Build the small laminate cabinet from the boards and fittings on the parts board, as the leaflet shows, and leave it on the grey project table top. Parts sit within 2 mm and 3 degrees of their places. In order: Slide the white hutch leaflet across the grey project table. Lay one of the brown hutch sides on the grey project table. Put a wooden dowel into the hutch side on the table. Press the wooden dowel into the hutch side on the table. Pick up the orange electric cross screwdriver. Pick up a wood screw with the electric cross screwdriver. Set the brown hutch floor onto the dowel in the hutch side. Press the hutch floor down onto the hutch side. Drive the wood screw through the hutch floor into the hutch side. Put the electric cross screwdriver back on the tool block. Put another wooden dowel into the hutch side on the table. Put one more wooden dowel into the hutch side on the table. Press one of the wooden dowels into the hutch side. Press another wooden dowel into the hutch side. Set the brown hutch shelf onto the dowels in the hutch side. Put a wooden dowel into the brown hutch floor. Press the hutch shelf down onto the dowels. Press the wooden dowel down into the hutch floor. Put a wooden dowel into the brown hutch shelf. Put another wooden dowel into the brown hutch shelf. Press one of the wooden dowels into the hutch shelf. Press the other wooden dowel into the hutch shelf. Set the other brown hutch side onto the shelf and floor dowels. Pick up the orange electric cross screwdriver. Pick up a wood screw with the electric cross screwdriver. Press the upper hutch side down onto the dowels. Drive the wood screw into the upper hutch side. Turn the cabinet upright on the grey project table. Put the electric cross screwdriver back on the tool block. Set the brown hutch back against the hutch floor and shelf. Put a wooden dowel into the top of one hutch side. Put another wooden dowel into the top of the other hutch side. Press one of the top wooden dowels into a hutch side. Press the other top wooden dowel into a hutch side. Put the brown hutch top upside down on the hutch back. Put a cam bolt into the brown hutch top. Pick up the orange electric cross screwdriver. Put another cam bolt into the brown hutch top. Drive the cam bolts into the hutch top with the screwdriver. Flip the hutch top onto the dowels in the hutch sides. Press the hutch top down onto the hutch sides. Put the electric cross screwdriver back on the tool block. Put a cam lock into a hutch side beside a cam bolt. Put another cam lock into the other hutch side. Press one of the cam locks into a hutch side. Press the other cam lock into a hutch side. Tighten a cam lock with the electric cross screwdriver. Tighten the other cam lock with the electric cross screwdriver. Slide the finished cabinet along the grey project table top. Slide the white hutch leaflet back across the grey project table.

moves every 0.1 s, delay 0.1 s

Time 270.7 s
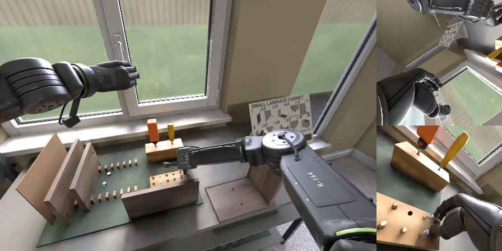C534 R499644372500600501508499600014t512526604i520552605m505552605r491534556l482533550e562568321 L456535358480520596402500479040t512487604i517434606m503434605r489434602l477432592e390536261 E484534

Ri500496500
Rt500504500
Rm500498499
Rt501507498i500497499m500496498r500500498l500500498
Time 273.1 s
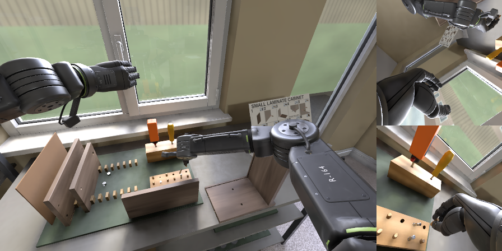C534 R499630372500600501508499600001t513532604i519546605m505545605r492535550l482534546e565561321 L456535358480520596402500479040t512487604i517434606m503434605r489434602l477432592e390536261 E484534

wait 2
Lt500501500i500499500
Lt500506501i501493501m500496501r500505498l500501500
Lt500514501i502485501m501488501r501519489l502514498
Lt500519500i502480499m501481501r502529473l505530485
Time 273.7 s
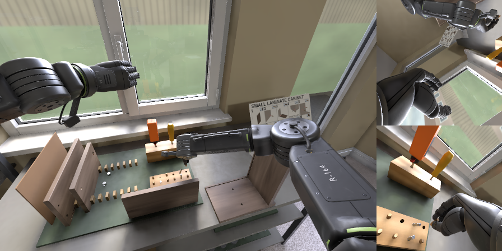C534 R499630372500600501508499600001t513532604i519546605m505545605r492535550l482534546e565560321 L456535358480520596402500479047t512491605i518430606m503432606r489438601l477433592e390536261 E484534

Lt501517498i502485497m502481499r502525463l505532467
Li501492498r501512467l502518463
hold
Lr500500493l500500492
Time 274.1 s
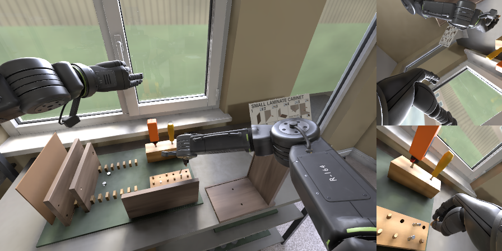C534 R499630372500600501508499600001t513532604i519546605m505545605r492535550l482534546e565560321 L456535358480520596402500479081t513509604i520411604m505411606r491467560l482468556e390536261 E484534

Ll501500498
Lr500500499l501500498
R510496497
R527489492
R544483487
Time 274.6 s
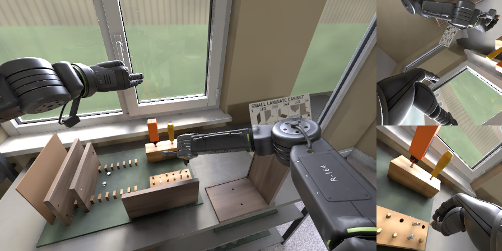C534 R501629371500600501508499600001t513532604i519546605m505545605r492535550l482534546e566560321 L456535358480520596402500479081t513510603i520411604m506411605r491467556l482467550e390536261 E484534

R554480484
R554481484t499504499i500497499
R549483486l500500499e545488480
R539486489m500497499r500501499
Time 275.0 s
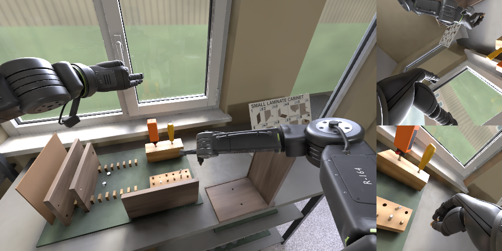C534 R517623367499600501508499600000t512532604i520545605m505545605r492535550l482534546e581557316 L456534358480520596402500479081t513510603i520411604m506411605r491467556l482467550e389536261 E484534

R529489491t501505498i499498499
R519493494t501504499i499499499m500498499
R511495496t501502500
Rt501503500i500499500r500499501l501500501
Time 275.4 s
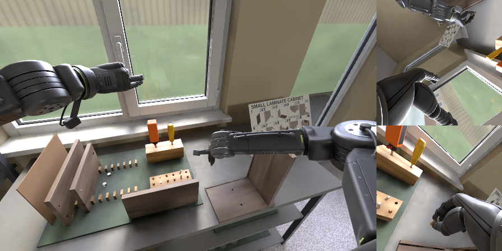C534 R527621364499600501508499600000t512532604i520545605m505544605r492536549l482534545e592555311 L456535358480520596402500479081t513510603i520411604m506411605r491467556l482467550e389537261 E484534

Rm500499500
hold
Rt500503499m500498500r500500501l500500501
Rt499502499
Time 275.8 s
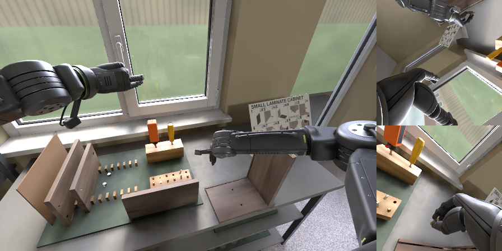C534 R527621364499600501508499600000t513532604i520546605m505545605r492535550l482534546e593555310 L456535358480520596402500479081t513510603i520411604m506411605r491467556l482467550e389537261 E484534

Rt499501499r500500501
Rm500499500r500500501l500499501 L500497499499500499500t500493501i500503501m500503500
Ri500499500r500500502l500499502 L501484501495497496500t500487501i500508501m500508500
Rt500501500 L501469504490494491500t500485501i500512501m500512500
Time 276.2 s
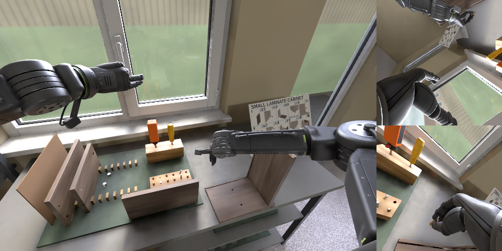C534 R527621364500600501508499600001t512531604i520546605m505544606r492535552l482533547e593555310 L456535358480521596402501479081t513506604i520413605m505412605r491467556l482467550e389537261 E484534

L503459505486492488500t499488500i500511500m500512500
Rr500499501 L503459505484491487500t499487500i500510500m500512500
L504466504484491487500t500486500i500511500m500512500
L503476504485490486500t500486500i500511500m500512500
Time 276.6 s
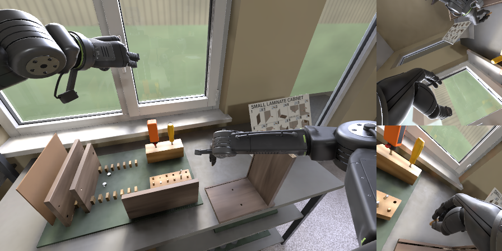C534 R527621364500600501508499600001t512531604i520546605m505544606r492534553l482533548e593555310 L456524360475539589405509470048t512489605i520428606m505428605r491467556l482467550e394529263 E484534

L503487504485490486500t500493500i500511500m500512500
L503495504486489487500t500497500i500511500m500510500
L503501504486488487500t500497500i500506500m500505500
Rl500500501 L503505503486488487500t501495499i500504499m500503499
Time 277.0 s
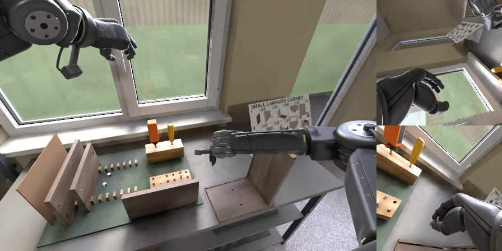C534 R527621364500600501508499600001t512531604i520546605m505544606r492534554l482533548e593555310 L457520362473557577411517457025t512479605i520442606m505442605r491467556l482467550e401523267 E484534

L503508503486487487500t502478493i499510497m499510496r500499498l500500498
L502511503486487488500t500496499i500504499m500503499r500499500l500500499e515495507
L502513502487486488500t501488496i499507498m500507498r500499498l500500499
L502516502487485488500t499511503i500495501m500495502r500500501l500500501
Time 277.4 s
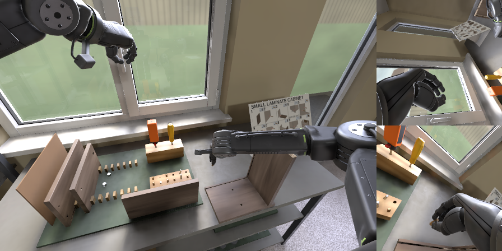C534 R527620364500600501508499600001t512531604i520546605m505544606r492534554l482533549e593555310 L458523363472573562422520441006t513467602i520449604m505448603r491466555l482467549e406521270 E484534

L502517501488485488500
L503520502488484489500m500495502
L502523501489484489500
L502525501489483490500
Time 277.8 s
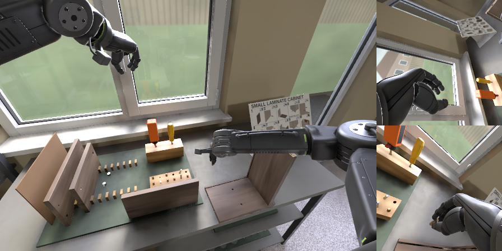C534 R527620364500600501508499600001t512531604i520546605m505544606r492534554l482533549e593555310 L459530364473585546436520425018t513476604i520445605m505444605r491466556l482467550e409520272 E484534

L502527500489483490500
L502529500490483490500
L503532500490482490500
L502534500491481490500e508505508
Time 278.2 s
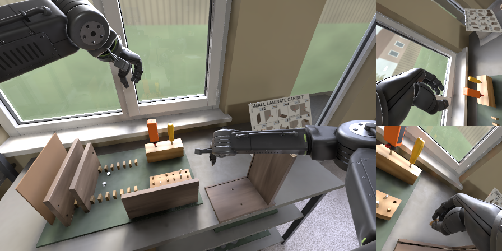C534 R527620364499600501508499600001t512531604i520546605m505544606r492534554l482533549e593555310 L460539364477593530455517412019t513477604i520445605m505444605r491466556l482467550e412521275 E484534

L502536499491481491500
L502538499492480492500
L502541499493480492500
L502543499494480492500
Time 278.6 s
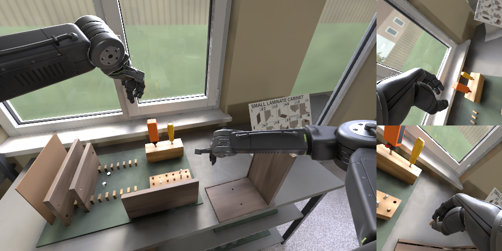C534 R527620364499600501508499600001t512531604i520546605m505544606r492534554l482533549e593555310 L461552364482597515477511403019t513477604i520445605m505444605r491466556l482467550e414523277 E484534

L502546498494479493500
Rt501501500 L502549498495479493500e507515511
L501552498496479494500e508516511
L502555498497479494500e510514511
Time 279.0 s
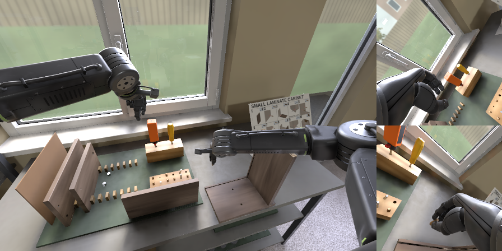C534 R527620364499600501508499600001t513531605i520546605m505544606r492534554l482533549e593555310 L462568363488599505502505400019t513477604i520445605m505444605r491466556l482467550e416528281 E484534

L501558498497478494500e513513511
L501560498498478495500e513517512
Rt500501499 L501563497499479496500e513522513
L501565497500481496500e512529514
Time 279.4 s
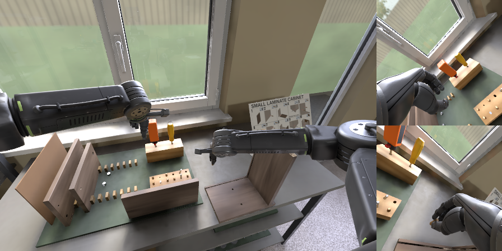C534 R527620364499600501508499600001t513531605i520546605m505544606r492534554l482533549e593555310 L463587363494600499527501404019t513477604i520445605m505444605r491466556l482467550e420532284 E484534

L501566497500483497500e512532513
L500566498501485497500e513535513
Rt499501500 L501566498501487498500e514538512
L501565497502489498500e512542510
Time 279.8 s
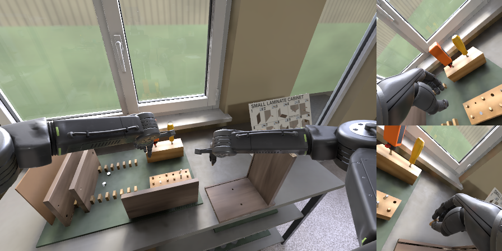C534 R527620364499600501508499600001t513531604i520546605m505544606r492534554l482533549e593554310 L463609362498600498545499411019t513477604i520445605m505444605r491466556l482467550e423542288 E484534

L501559497501490499500e511542507
L500551497501491499500e510537504
L499539498501493499500e511529504
L499528498501495499500e509521503
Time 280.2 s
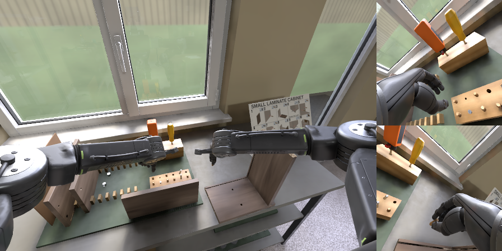C534 R527620364499600501508499600001t512531604i520546605m505544606r492534554l482533549e593554310 L464629362499600499555499417019t513477604i520445605m505444605r491466556l482467550e427555291 E484534

L500516498e505513501
L500508498e504506501
hold
L499500499
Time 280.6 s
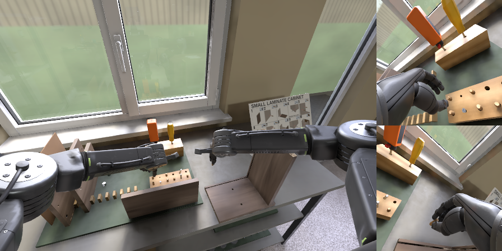C534 R527620364499600501508499600001t512531604i520546605m505544606r492534554l482533549e593554310 L464635362500600499558499418019t513477604i520445605m505444605r491466556l482467550e429560292 E484534

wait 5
L499499499
hold
hold
L498507499501499500500
Rt500502500 L497514500
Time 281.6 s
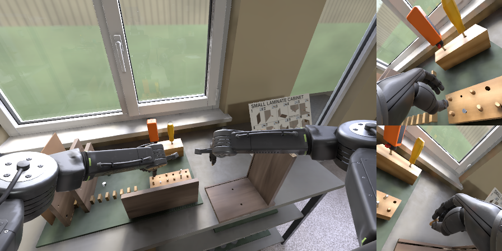C534 R527620364499600501508499600001t512531604i520546605m505544606r492534554l482533549e593555310 L464635362500600499558500418019t513477604i520445605m505444605r491466556l482467550e429560292 E484534

L497518500
L498517499
L499515498
L500513498
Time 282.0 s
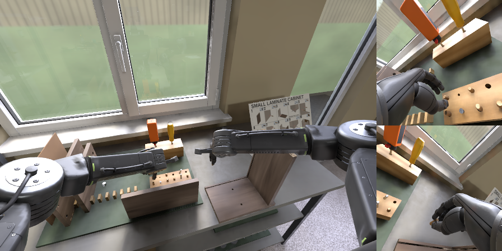C534 R527620364499600501508499600001t513531605i520546605m505544606r492534554l482533549e593555310 L463641362500600500558500419019t513477604i520445605m505444605r491466556l482467550e430564292 E484534

L500509498
hold
hold
hold
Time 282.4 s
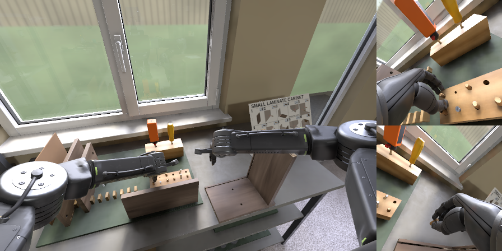C534 R527620364499600501508499600001t513531605i520546605m505544606r492534554l482533549e593554310 L463644362500600500558500419019t513477604i520445605m505444605r491466556l482467550e431566292 E484534

Lt500497500i500501501m500503500
Lt500495500i500503501m500505500
Lt500495500i500504500m500505500
Lt500496500i500506500m500505500
Lt500496500i500501500m500504500
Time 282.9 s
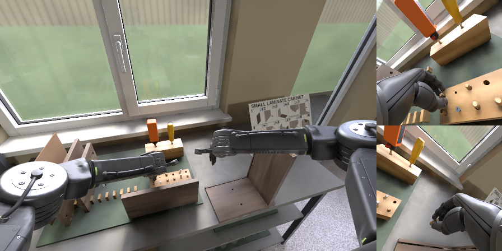C534 R527620364499600501508499600001t513531605i520546605m505544606r492534554l482533549e593554310 L463644362500600500558500419011t513472604i520447606m505449605r491466556l482467550e431566292 E484534

Lt500497499i500503499m500502499
Lt501493498i500505498m500504498r500500497l501500498
hold
Lt500503501i500500501m500500501r500500501l500500501
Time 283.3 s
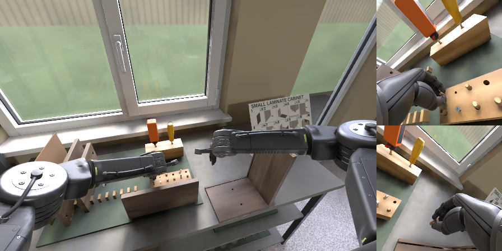C534 R527620364499600501508499600001t513531605i520546605m505544606r492534554l482533549e593555310 L463644362500600500558500419002t513467603i520452605m505454604r491466554l482467549e431566292 E484534

Lt500501500i500499500m500499500r500500502l500500501
Lt500496498i499502499m500501499r500500499l500499499
Lt500494498i499503499m500503499l501500498
Ll501500498
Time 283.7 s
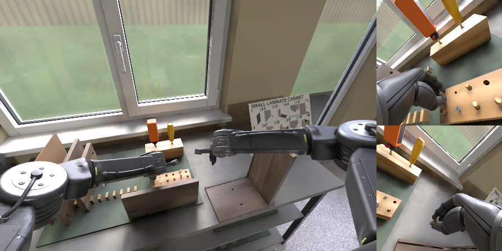C534 R527620364499600501508499600001t513531605i520546605m505544606r492534554l482533549e593555310 L463644362500600500558500419001t513467603i520452605m505454604r491466554l482467549e431566292 E484534

Lr500500498l501500498
Li500503499r500500498
Lt500498500i500502500m500501500r500500499
Lt500500499i499500500m500499500r500500501l500500501
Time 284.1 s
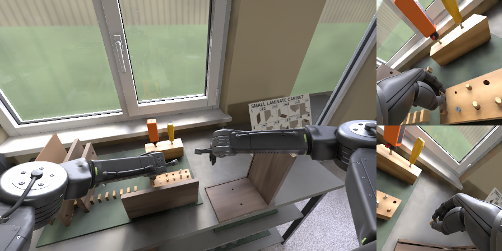C534 R527620364499600501508499600001t513531605i520546605m505544606r492534554l482533549e593555310 L463644362500600500558500419000t513466603i520452605m505455604r492466552l483467546e431566292 E484534

Lt500501500i500499500
Lt500502500i500498500m500498500
Lt500502500i500497500m500497500
Lt500503500i500497500m500496500
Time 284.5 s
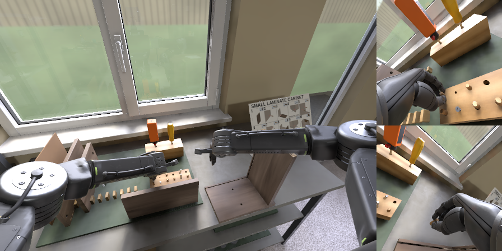C534 R527620364499600501508499600001t513531605i520546605m505544606r492534554l482533549e593555310 L463644362500600500558500419004t513468603i520450605m505454604r492466553l482467547e431566292 E484534

Lt500503501m500495501r500500501l500500501
Rt501501499 Lt500504501m500495501r500500502
Lt500504501i500499500l500500501
Ll500500501
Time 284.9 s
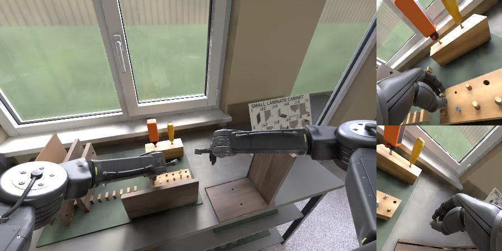C534 R527620364499600501508499600001t513531604i520546605m505544606r492534554l482533549e593555310 L463644362500600500558500419012t513472604i520447605m505448605r492466554l482467548e431566292 E484534

Rt500501500 Lr500500501l500500501
Lt500501500l500500501
Lt500501500
hold
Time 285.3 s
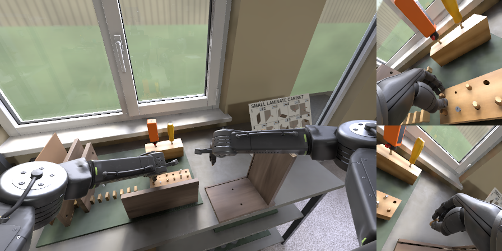C534 R527620364499600501508499600001t513531605i520546605m505544606r492534554l482533549e593554310 L463644362500600500558500419015t513474604i520447605m505447605r492466555l482467549e431566292 E484534

hold
L500499499
L500499500
hold
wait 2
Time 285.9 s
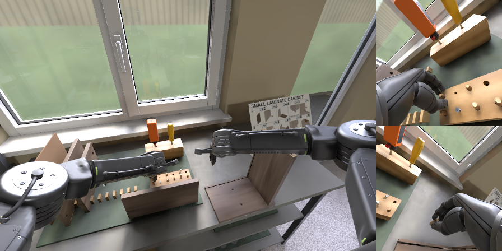C534 R527620364499600501508499600001t513531605i520546605m505544606r492534554l482533549e593554310 L463644363500600500558500419015t513475604i520447605m505447605r492466555l482467550e431566292 E484534

Lt500498500i500503500m500503500
Lt500495500i500505500m500505500
Li500505500m500505500
Lt500496500
Rt499502500 Lt500497499i500502499m500502499
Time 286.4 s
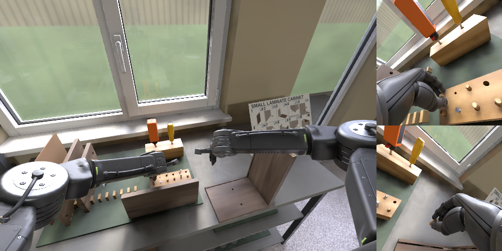C534 R527620364499600501508499600001t513531605i520546605m505544606r492534554l482533549e593554310 L463644363500600500558500419007t513471604i520451605m505451605r492466555l482467550e431566292 E484534

Lt500499500i500501500m500501500
Lt500498500i500501500m500502500
Rt500501499 Lt501494498i500503499m500503499r500500498l501500498
Li499504499m500503498
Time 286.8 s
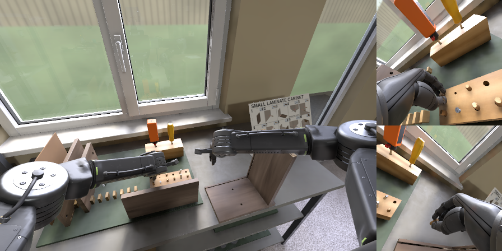C534 R527620364499600501508499600001t512531605i520546605m505544606r492534554l482533549e593555310 L463644363500600500558500419004t513469604i520453605m505453605r492466555l482467550e431566292 E484534

Lt500494498m500503498r500500497
Lm500503499l500500498
Lr500500498
Lr500500498l500500498
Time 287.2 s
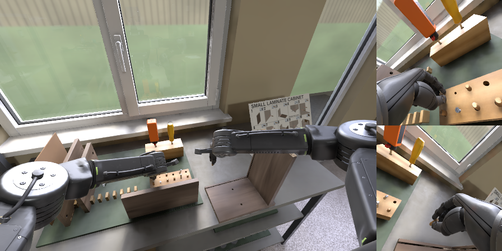C534 R527620364499600501508499600001t512531604i520546605m505544606r492534554l482533549e593554310 L463644363500600500558500419000t513467604i519454605m505454604r492466552l482467547e431566292 E484534

Lr500500498
hold
L500498499r500499498l500499499
L500494499
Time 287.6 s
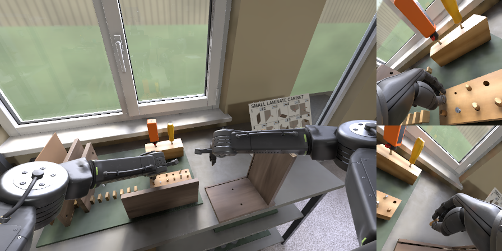C534 R527620364499600501508499600001t512531604i520546605m505544606r492534554l482533549e593555310 L463644363500600500558500419000t513467604i519454605m505454605r492466550l482467545e431566292 E484534

L500490498
L499488498t500496499i500503499m500502499r500499499
L499486498
L500483499r500499500
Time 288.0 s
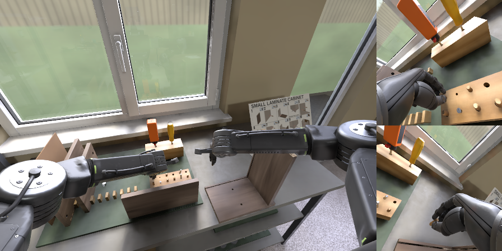C534 R527620364499600501508499600001t512531604i520546605m505544606r492534554l482533549e593554310 L463641363500600500558500419000t513467604i520454605m505454605r492465549l482466545e431565292 E484534

L500479499t500497499m500501500
L500476499t500498500i500501500r500500501l500500501e496484499
L499477499r500501502e498483500
L499481499t500499500r500501502l501500502e499487500
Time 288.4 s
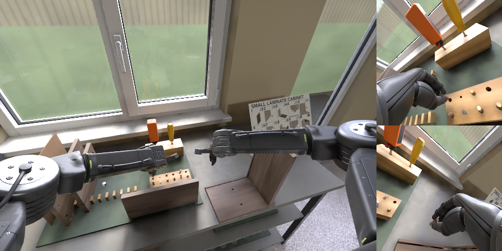C534 R527620364499600501508499600001t512531604i520546605m505544606r492534554l482533549e593554310 L464635363500600500558500419001t513468604i520454605m505454605r492465549l482466545e429561292 E484534

L499487499m500501499r500501502
L499492499i499500499r500500502l500501502
hold
Lt500499499r500500502
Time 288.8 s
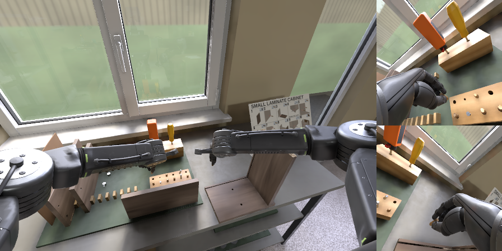C534 R527620364499600501508499600001t512531604i520546605m505544606r492534554l482533549e593555310 L463630363500600500558500419002t513468605i520454605m506454605r492466552l482466547e428558292 E484534

Lm500500501
L500499498t500498499i500501500l501500501
Lt501496499i500502500m500502499l501500500
Lt501495499i500503500r500500498l500499499
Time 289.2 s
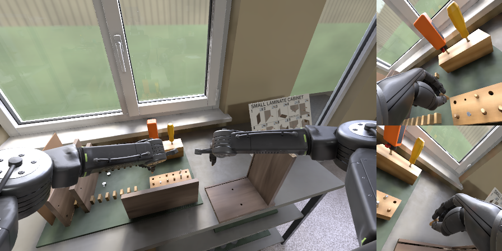C534 R527620364499600501508499600001t512531604i520546605m505544606r492534554l482533549e593555310 L463630363500600500558500419002t513468604i520453605m506454606r492466553l482467548e428557291 E484534

R497499498500499500500 L497498498
R481494498500494500500 L484488495t500497499l500499498
R462488496500489500500 L468476490
R445483496500484500500e468491517 L455466486t500498499i499502499
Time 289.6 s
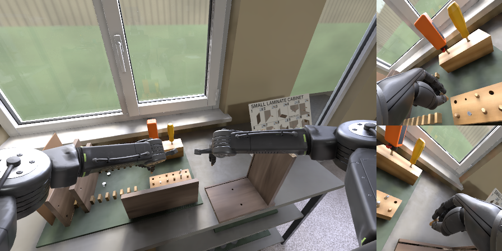C534 R526620364499600500506500600001t512531604i520546605m505544606r492534554l482533549e592555310 L462629362500600500558500419001t513467604i520454606m506454605r492466552l482466547e427557291 E484534

R438482495500482499500e461489519 L448462484m500501500l500501501e455474478
R437481495500482500500e459489517 L447460484t500499500i500501500e457472475
R437481495500482500500 L447460484r500500501e459474472
R438481495500481500500 L448460484i500501500m499500500l500500501e461477470
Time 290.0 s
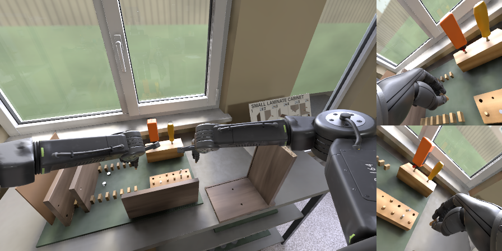C534 R508614363500600500487500599001t512531604i520546605m505544606r492534554l482533549e581551316 L447618358500600501558501419001t513468604i520454605m506454605r492466551l482467547e413548284 E484534

R437481495500481500500 L448460484e464480469
R437481495500481501500 L447460485r500500501e466482467
R437481495500482501500 L447460485t500499500e469484466
R438481495501481501500 L448460484l501500501e472485466
